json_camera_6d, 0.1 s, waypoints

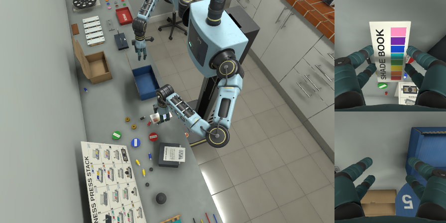R -185 -393 1204, -11 49 87, 33 84 -43, 59, tips 18 -37 131, 19 38 131, -19 37 131, -19 -37 131. L -37 25 1006, -12 50 86, 41 81 -42, 50, tips 19 33 130, 19 -33 131, -19 -33 131, -19 34 131. Base. Camera 1883, -2 -45 -89
{"right": {"position": [-0.185, -0.393, 1.204], "rotation": [0.938, -0.236, 0.255, 0.329, 0.842, -0.428], "gripper": 0.059, "thumb": [0.018, -0.037, 0.131], "index": [0.019, 0.038, 0.131], "middle": [-0.019, 0.037, 0.131], "ring": [-0.019, -0.037, 0.131]}, "left": {"position": [-0.037, 0.025, 1.006], "rotation": [0.904, -0.301, 0.303, 0.410, 0.811, -0.417], "gripper": 0.050, "thumb": [0.019, 0.033, 0.130], "index": [0.019, -0.033, 0.131], "middle": [-0.019, -0.033, 0.131], "ring": [-0.019, 0.034, 0.131]}, "base": [0.000, 0.000, 0.000]}

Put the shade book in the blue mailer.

{"right": {"position": [-0.185, -0.393, 1.204], "rotation": [0.938, -0.236, 0.255, 0.329, 0.841, -0.430], "gripper": 0.059, "thumb": [0.018, -0.037, 0.131], "index": [0.019, 0.037, 0.131], "middle": [-0.019, 0.038, 0.131], "ring": [-0.019, -0.037, 0.131]}, "left": {"position": [-0.107, -0.135, 1.088], "rotation": [0.925, -0.246, 0.290, 0.355, 0.834, -0.422], "gripper": 0.035, "thumb": [0.019, 0.018, 0.127], "index": [0.019, -0.009, 0.125], "middle": [-0.019, -0.009, 0.125], "ring": [-0.019, 0.011, 0.125]}, "base": [0.000, 0.000, 0.000]}
